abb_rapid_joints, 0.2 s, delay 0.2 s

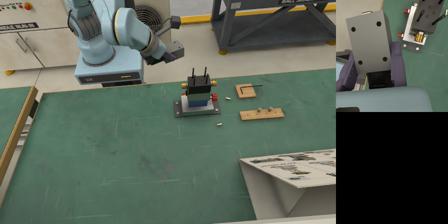R joints -41 18 -11 112 37 69 43, 380 349 236, -26 62 -74, 92 40 1, 46. Torso joints 473. Base. Camera 873 330 654, -56 -1 -83, 6 100 -5
MoveAbsJ [-41.1,18.4,-11.4,111.9,36.9,68.9,43.4], vmax, fine, tool0;
g_MoveTo 45.8;
Set_torso [472.9];
Set_base [0.0,0.0,0.0];

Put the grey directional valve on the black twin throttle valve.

MoveAbsJ [-53.7,18.7,-16.4,110.4,51.3,49.6,67.6], vmax, fine, tool0;
g_MoveTo 36.0;
